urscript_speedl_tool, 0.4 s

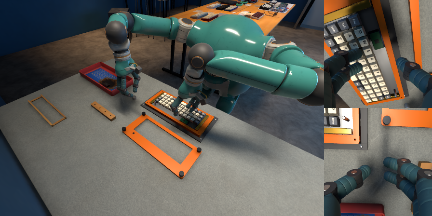R -124 410 526, 10 99 -8, -57 0 -82, 18, tips 0 -19 145, 12 16 146, -12 16 146. L 92 427 434, -8 99 10, -87 -2 -50, 49, tips 0 36 146, 12 -31 146, -12 -31 147. Base. Camera 501, 1 69 72, 100 -1 0

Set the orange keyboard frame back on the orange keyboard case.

speedl(in_tool([0.048, 0.069, 0.018, 0.05, 0.30, 1.21]), a=5) # right
rq_move(215) # right
set_thumb([0.000, 0.000, 0.000]) # right
set_index([0.000, 0.000, 0.000]) # right
set_middle([0.000, 0.000, 0.000]) # right
speedl(in_tool([0.153, 0.070, -0.025, -0.18, -0.28, 0.89]), a=5) # left
rq_move(203) # left
set_thumb([0.000, -0.019, -0.005]) # left
set_index([0.000, 0.014, -0.002]) # left
set_middle([0.000, 0.014, -0.002]) # left
set_base([0.000, 0.000, 0.000])
